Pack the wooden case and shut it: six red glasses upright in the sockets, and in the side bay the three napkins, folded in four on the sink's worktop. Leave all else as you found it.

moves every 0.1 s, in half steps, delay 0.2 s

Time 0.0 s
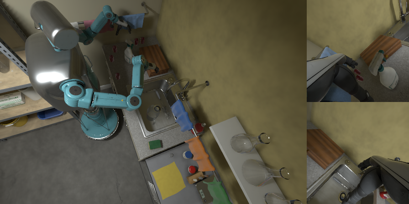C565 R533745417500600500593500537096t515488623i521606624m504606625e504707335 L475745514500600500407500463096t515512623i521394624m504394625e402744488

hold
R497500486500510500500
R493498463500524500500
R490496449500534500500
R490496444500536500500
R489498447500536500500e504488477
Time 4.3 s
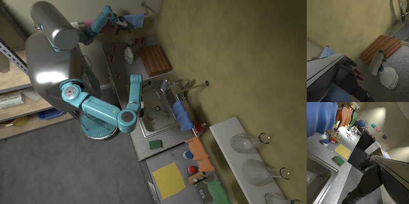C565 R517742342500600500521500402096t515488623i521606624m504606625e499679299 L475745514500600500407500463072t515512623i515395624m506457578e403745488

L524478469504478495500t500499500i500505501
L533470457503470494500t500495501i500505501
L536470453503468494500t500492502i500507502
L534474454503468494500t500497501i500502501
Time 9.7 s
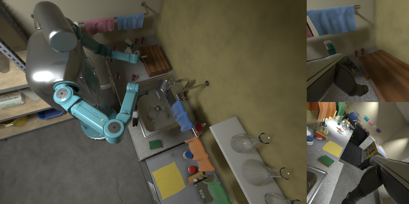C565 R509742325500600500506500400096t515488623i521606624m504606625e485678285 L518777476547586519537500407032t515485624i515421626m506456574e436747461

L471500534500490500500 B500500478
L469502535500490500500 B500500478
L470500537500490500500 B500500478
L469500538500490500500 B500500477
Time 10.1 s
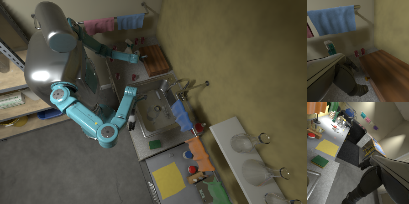C565 R505742318500600500499500400096t515488623i521606624m504606625e478678280 L518777476546587519537500407032t515485624i515421626m506456574e437749462

L470500537500490500500 B500500476
L469500538500490500500e478504526 B500500476
L467500539500490500500e479502528 B500500476
L468500541500490500500 B500500476
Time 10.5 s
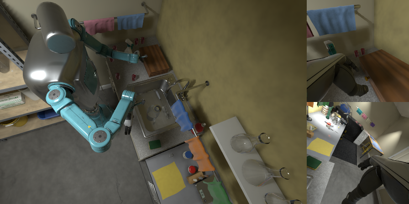C565 R500742311500600500492500400096t515488623i521606624m504606625e470678275 L518777476547587519537500407032t515485624i515421626m506456574e438750464

L467500539500490500500 B500500476
L467502539501490502500 B500500475
L467502539501490502500 B500500475
L468500541500490500500 B500500475
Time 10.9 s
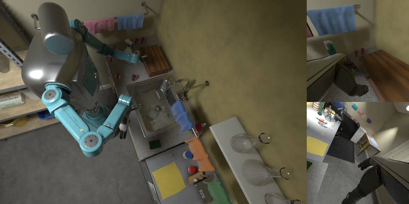C565 R495742304500600500485500401096t515488623i521606624m504606625e462678270 L518777476547586518537500407032t515485624i515421626m506456574e439751467

L468500541500490500500 B500500476
L468500541500488500500 B500500476
L467500539500488500500 B500500476
L469500538500490500500e478498526 B500500476
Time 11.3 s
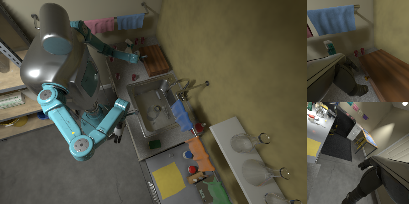C565 R488742297500600500477500403096t515488623i521606624m504606625e453678266 L518777476547587518537500407032t515485624i515421626m506456574e440752469

L469500538500490500500 B500500476
L469500538501490502500 B500500476
L470500537501490502500 B500500477
L471500534500490500500 B500500478
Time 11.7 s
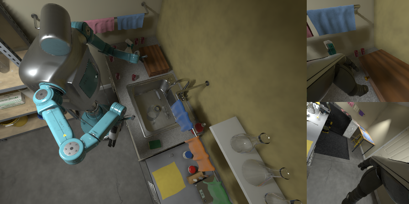C565 R481742291500600500470500405096t515488623i521606624m504606625e444678262 L518777475547587518537499407032t515485624i515421626m506456574e441752471

L471500534500492500500e472506507 B500500478
L472500536500492500500e470508503 B500500478
L471500534500490500500e472506504 B500500479
L473500533502490499500e474504507 B500500480
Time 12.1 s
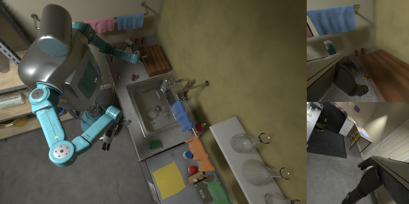C565 R475742286500600500463500407096t515488623i521606624m504606625e435678260 L519777475546587518537500407032t515485624i515421626m506456574e442753471

L475500532502492499500e477502508 B500500481
L475500530500492500500e477502508 B500500482
L477500529500492500500e479502507 B500500482
L478502526501492502500 B500500483
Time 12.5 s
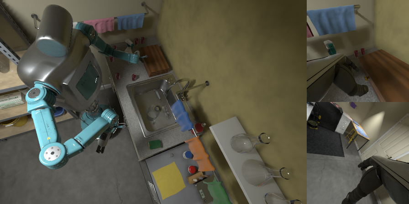C565 R468742281500600500458500409096t515488623i521606624m504606625e428678258 L519777475547586519537500407032t515485624i515421626m506456574e441754470

L478500526501494502500 B500500484
L480500525500494500500 B500500485
L481500524500494500500 B500500485
L482500521500494500500 B500500486
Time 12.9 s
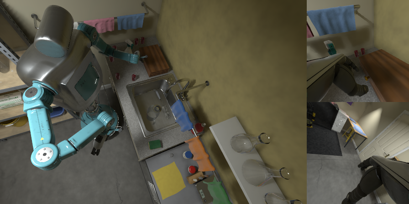C565 R463742278500600500453500412096t515488623i521606624m504606625e421678257 L518777475546587519537500407032t515485624i515421626m506456574e441754470

L486500519500494500500 B500500488
L486500519 B500500489
L486500517500496500500 B500500490
L487500514500496500500 B500500491
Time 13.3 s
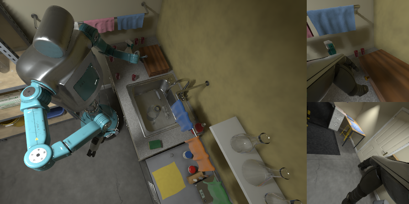C565 R458742276500600500449500414096t515488623i521606624m504606625e415678256 L519777475546587518537500407032t515485624i515421626m506456574e442754470

L491500512500496500500 B500500492
L492500511 B500500493
L493500508500498500500 B500500494
L493500508 B500500496
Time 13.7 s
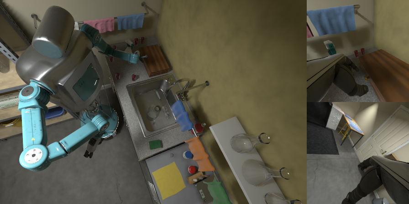C565 R455742274500600500447500415096t515488623i521606624m504606625e412678256 L519777475546587518537500407032t515485624i515421626m506456574e442753470

L494500506500498500500 B500500497
L497500504
B500500499
hold
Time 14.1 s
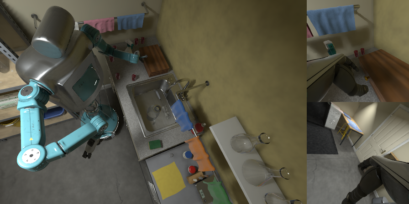C565 R453742273500600500446500416096t515488623i521606624m504606625e410678256 L518777475547587518537500407032t515485624i515421626m506456574e441753471

hold
L500522516i500501500e483508486
L499546530t500499500e471510484
L495556537t500494500i500505500m500500499
L497554536t500498500i500502500m500501500
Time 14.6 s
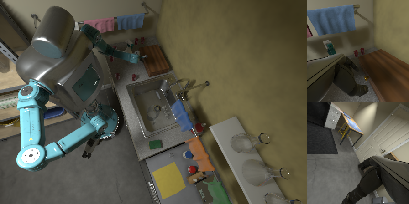C565 R453742273500600500445500416096t515488623i521606624m504606625e410678256 L519778476547587518537500407032t515485624i515421626m506456574e440754470

L501550534t500493499i500507499m500500499
L502546529t500501500i500500499m500500501
L504540523i500499500
L505536518t500502501i500498501
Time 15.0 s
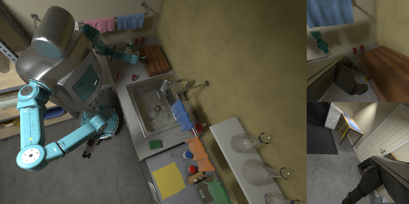C565 R453742273500600500445500416096t515488623i521606624m504606625e410678256 L518790484546587518537500407026t515482624i515424625m506457574e435754469

L509530511
L511526508t500499500i500501500
L512524505e513500499
L512522505e514500501
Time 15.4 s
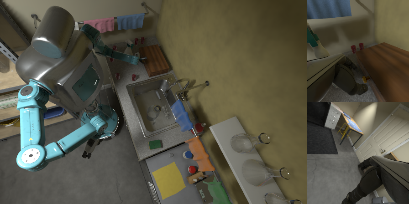C565 R453742273500600500445500416096t515488623i521606624m504606625e410678256 L520797488547587518537500407027t515482625i515424626m506456575e435755469

L506514503
hold
L500500500
hold
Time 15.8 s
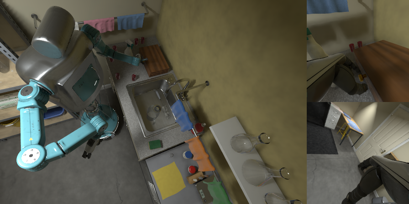C565 R453742273500600500445500416096t515488623i521606624m504606625e410679256 L522802489547587518537500407026t515481624i515425625m506456575e438755469

Lt500498500i500503500
Lt500495500i500505500
hold
Lt500496500i500505500
Lt500496500i500505500
Lt500496500i500505500
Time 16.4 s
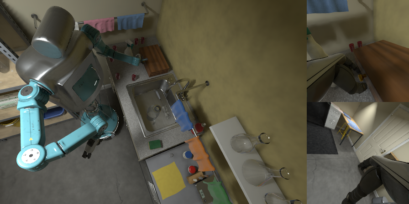C565 R453742273500600500445500416096t515488623i521606624m504606625e410679256 L522802489547587518537500407020t515478624i516429625m506456575e438755469

Lt500496500i500505500
Lt500496500i500505500
Lt500496500i500505500
Lt500496500i500505500
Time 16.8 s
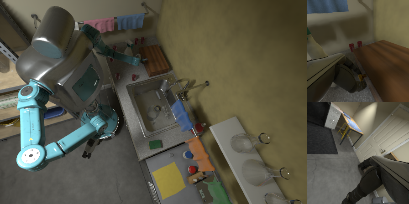C565 R453742273500600500445500416096t515488623i521606624m504606625e410679256 L522802489547587518537500407014t516474624i516434626m506456575e438755469

Lt500496500i499500500
Lt500497499i500505498m500500499
Lt501490497i502512496m500500497
Lt501484494i503519493
Lt501481494i503520493m500500497
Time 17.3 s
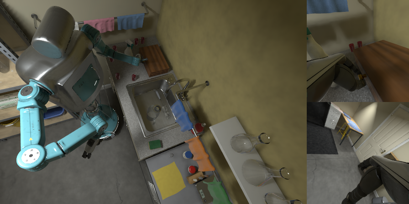C565 R453742273500600500445500416096t515488623i521606624m504606625e410679256 L522802489547587518537500407008t516470624i515437625m506456574e438755469

Lm500500497
Lm500500497
Lm500500497
Lm500500497
hold
Lm500500497
L502498499
L502492499502498499500m500500497
L504484500
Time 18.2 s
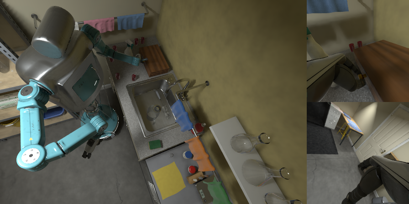C565 R453742273500600500445500416096t515488623i521606624m504606625e410679256 L522802489547587518537500407007t515469624i515438625m506456567e437755469

L504476500503500496500m500500497
L505472502503500496500
L507470501503500496500
L508464502503500496500
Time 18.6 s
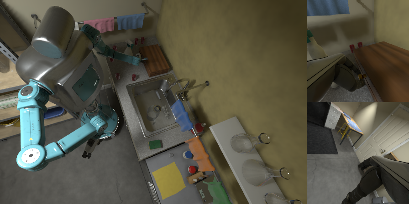C565 R453742273500600500445500416096t515488623i521606624m504606625e410679256 L522799489547586519538500407007t515468624i515438625m507456564e438755469

L511460503502500495500
L514458504502500495500e509492511
L516458505503500494500e510492515
L517458506503500494500
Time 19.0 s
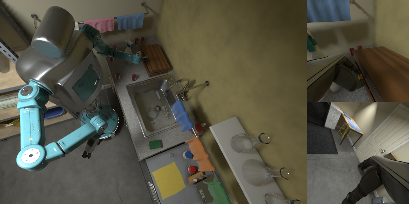C565 R453742273500600500445500416096t515488623i521606624m504606625e410679256 L524792490550584521538500407007t515468624i515438625m507456563e438754470

L519458505503500494500
L520460507502500495500
L523462508502502495500
L524462510503500494500
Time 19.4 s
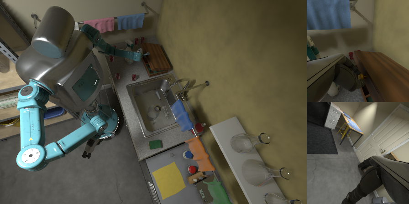C565 R453742273500600500445500416096t515488623i521606624m504606625e410679256 L527782491553582522538500408006t515468624i515438625m507456563e442753472

L525462509503500494500
L526466511502500495500
L526468511502500495500e522488511
L525474509502500495500
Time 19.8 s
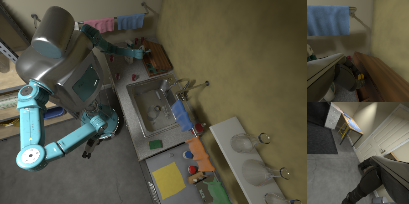C565 R453742273500600500445500416096t515488623i521606624m504606625e410679256 L531774493556579524538500408006t515468624i515438625m507456563e445752473

L520480507503502496500
L516486505
L510494501501500497500
L504500500
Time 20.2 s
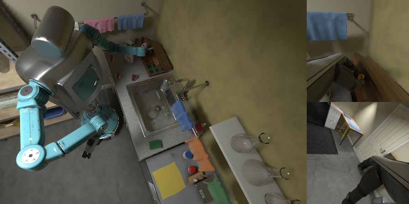C565 R453742273500600500445500416096t515488623i521606624m504606625e410678256 L536768495559577524538500407006t515468624i515438625m507456563e449750474

hold
hold
L511496503500502500500
L520488507
L525482509501502497500t503484495m500499500
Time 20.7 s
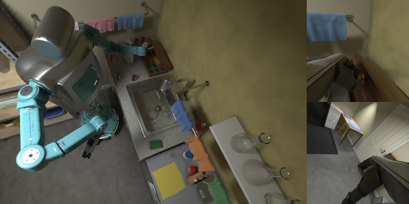C565 R453742273500600500445500416096t515488623i521606624m504606625e410678256 L537767495560576525538500408006t515468624i515438625m507456563e450749474

L529480511502502495500
L534480511502500495500
L536480512502500495500
L539480513503500494500
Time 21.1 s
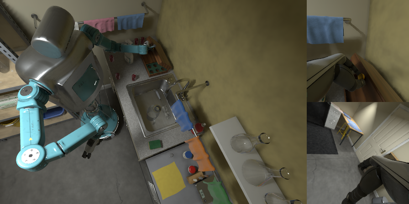C565 R453742273500600500445500416096t515488623i521606624m504606625e410678256 L542763497561575524537500407006t515468624i515438625m507455563e453748475

L540482514
L540484514502502495500
L543486515502502495500e528484505
L543488515502500495500e530482504
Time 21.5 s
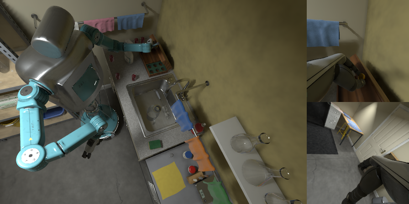C565 R453742273500600500445500416096t515488623i521606624m504606625e410678256 L549758500564572526538500407006t515468624i515439625m507455563e460746475

L543490515502500495500
L543492515502500495500
L544494514502500495500
L544496514503500494500
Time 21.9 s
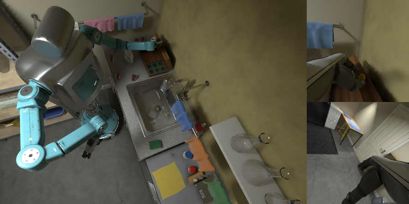C565 R453742273500600500445500416096t515488623i521606624m504606625e410678256 L558754503567569527537500407006t516468624i515439625m507455563e466742475

L543498515503502494500
L540500514502502495500
L538502511
L536502512502500495500t500488496i502512496
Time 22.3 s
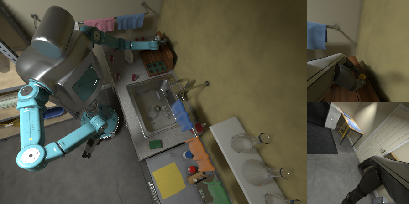C565 R453742273500600500445500416096t515488623i521606624m504606625e410678256 L567752507570566528537500407006t516468624i515439625m507455563e472739474

L533500514t500490496
L529500511503500496500t499506502i499492503m500501512
L526502511503500496500t499502502i499496503
L517502506i499497502
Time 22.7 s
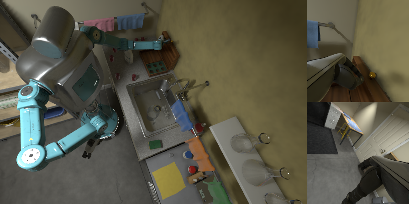C565 R453742273500600500445500416096t515488623i521606624m504606625e410678256 L574752510572563529537500407000t516460622i517450623m507455563e478736472

Lt499498501i500502501
Lt500497501i501505500
Lt500496500
R496500497500504500500 L492496493499500503500t500505500i499494500
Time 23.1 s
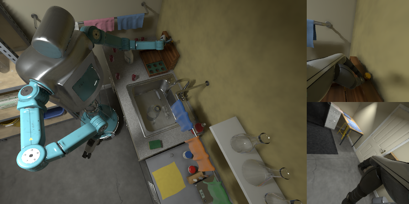C565 R453742273500600500445500416096t515488623i521606624m504606625e410678256 L578752511573562529537501407000t515462624i516445625m507456574e481734470

R488498495500512500500e492490498 L473486476496500509500t500506500i499492500
R480496493500518500500e491476500 L458480462494502515500t500503500i499496500
R476494490500522500500e488474500 L452482455494504517500t500506500i499493500
R478494489500522500500e486476499 L450490452496508521500t500503500i499497500
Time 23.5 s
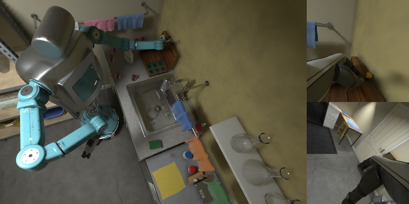C565 R452742273500600500442500418096t515488623i521606624m504606625e409678256 L576751509571564529537500407000t515463624i516444626m507456574e479735471

R481494490500522500500e486476499 L450496450496512523500t500509500i499491499
R479496491500522500500e486484499 L448504447496516525500t500502500i500498500
R479496491500520500500 L447510445494518526500t500506500i500494500
R476496490500520500500 L446514443495520528500t500502500i500498500
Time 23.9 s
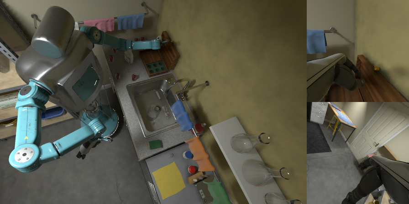C565 R447740271500600500430500428096t515488623i521606624m504606625e406672256 L565749499563574523531502405007t515469624i515438626m507456575e474738472

R476494490501522502500 L447516442496522530500t500508500i500492500
R479494491501522502500 L447518442496524530500t500503500i500497500
R479496491500520500500 L449520441496524530500t500507500i500493500e482506505
R479496491500520500500 L448520440498524529500t500502500i500498500e484524475
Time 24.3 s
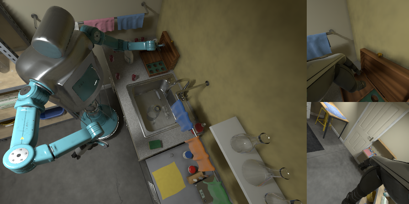C565 R443739269500600500420500440096t515488623i521606624m504606625e402672255 L553751486550586512517504402014t515474624i515433625m507456575e469742473

R479496491500522500500 L449518441498524529500t500507500i500493500e482556409
R479496491500522500500 L447522442497522527500t501503500i500498500e479564375
R480496488500522500500 L447524445498522526500t501508500i500493500e474548387
R478496489500520500500 L447528449499522523500t500502500i500498500e467534415
